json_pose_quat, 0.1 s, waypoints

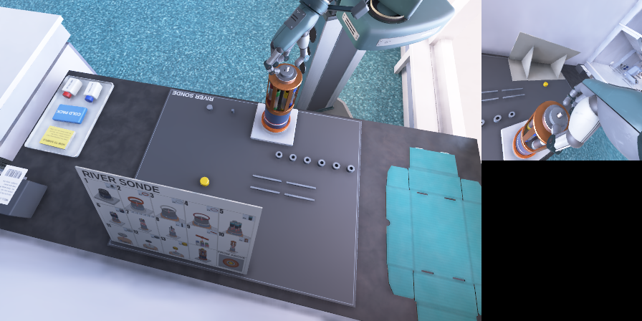R 243 -404 280, 15 2 -99, 17 -98 0, 28, tips 15 16 107, 16 74 107, 6 44 68. Base. Camera 621 -610 732, -35 7 -93, 25 97 -2
{"arm": {"position": [0.243, -0.404, 0.280], "rotation": [0.006, -0.993, -0.087, -0.076], "gripper": 0.028, "thumb": [0.015, 0.016, 0.107], "index": [0.016, 0.074, 0.107], "middle": [0.006, 0.044, 0.068]}, "base": [0.000, 0.000, 0.000]}

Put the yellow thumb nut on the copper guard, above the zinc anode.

{"arm": {"position": [0.243, -0.404, 0.304], "rotation": [0.007, -0.993, -0.092, -0.076], "gripper": 0.029, "thumb": [0.016, 0.016, 0.107], "index": [0.016, 0.078, 0.107], "middle": [0.006, 0.043, 0.074]}, "base": [0.000, 0.000, 0.001]}
